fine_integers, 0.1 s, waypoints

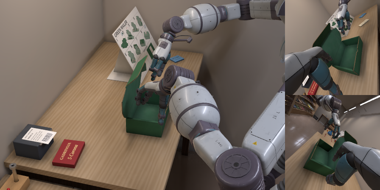R 651 -164 142, 19 23 -95, 14 95 26, 38, tips 21 18 153, 21 98 155, 9 54 93. L 599 156 166, 19 6 -98, -74 67 -10, 117, tips 21 11 153, 30 -126 155, 6 -127 154. Base. Camera 327 1342 1028, 21 -81 -54, -97 -26 1
65066,-16418,14223,2490,29400,3739,3785,2135,1804,15321,2138,9824,15475,896,5433,9284,59924,15632,16599,-12010,26881,-281,11662,2146,1083,15268,3015,-12576,15488,556,-12663,15448,0,0,0

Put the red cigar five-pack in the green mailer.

65100,-16434,14155,2403,29431,3737,3743,2130,1826,15290,2157,9821,15507,897,5435,9298,63696,22817,15641,-15861,25344,-242,11654,2140,1109,15324,3012,-12682,15478,563,-12628,15441,0,3,-1
